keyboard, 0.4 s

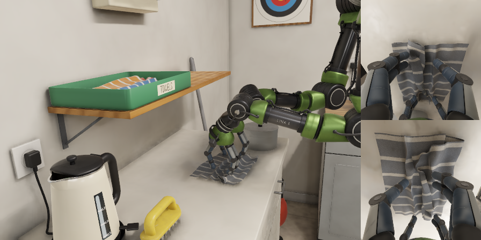R 183 436 1076, 0 100 0, 90 0 -43, 47, tips 0 -34 146, 12 30 146, -12 31 147. L 123 437 948, 0 100 0, -82 0 58, 49, tips 0 34 146, 12 -31 147, -12 -33 147. Base. Camera 482, -1 26 96, 100 5 0

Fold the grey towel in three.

R> d3 s6 x19 thumb 0 9 -1 index 0 -5 -1 middle 0 -5 -1 L> d7 s4 x32 thumb 0 -11 -1 index 0 9 0 middle 0 11 0
